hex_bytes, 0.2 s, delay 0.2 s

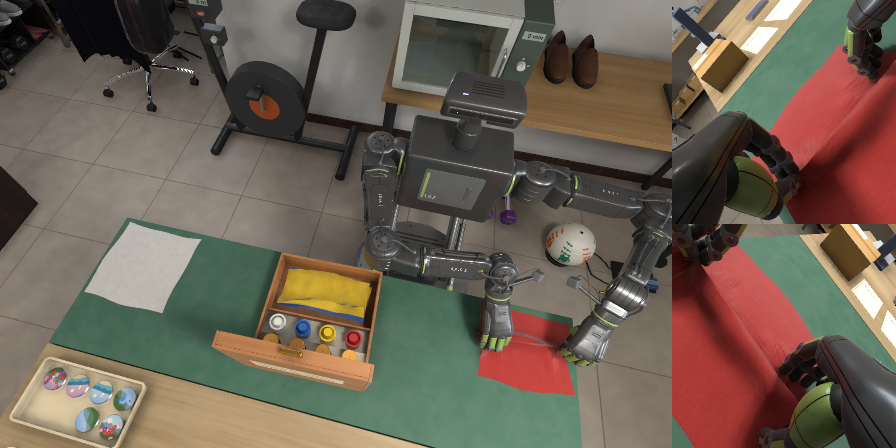R 442 1086 351, -1 100 7, 12 7 -99, 61, tips 15 9 124, 21 85 125, 4 85 125, -13 85 122, -28 86 109. L 615 1066 289, -2 100 -2, 56 3 83, 0, tips 18 -38 122, 22 -50 125, 7 -46 125, -13 -47 121, -28 -49 109. Base. Camera 1864, 1 84 54, 100 -1 0

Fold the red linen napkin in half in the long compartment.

80281B7FA8277FE8037BD8028298007FF7DE8007FE80D7FD8007C68008017D4802800800800800800800FFF800800800800800800800800800800800800800800800800800800
